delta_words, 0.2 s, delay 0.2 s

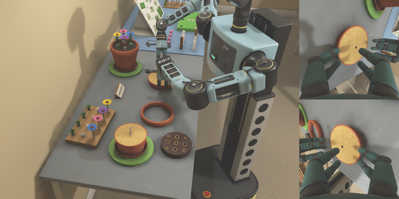R 72 952 1508, 0 79 -61, 0 61 79, 43, tips 18 -30 131, 19 30 131, -19 31 131, -19 -30 131. L 71 951 1367, -1 79 61, 0 -61 79, 43, tips 19 30 131, 19 -30 131, -19 -30 131, -19 30 131. Base. Camera 1038, 0 63 78, 100 0 0

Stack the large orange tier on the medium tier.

R down 41 near 2 open 1t500500500i500500500m500499500r500500500 L right 1 down 41 away 5 tipaway 0 open 1t500500500i500500500m500501500r500500500 B500500500
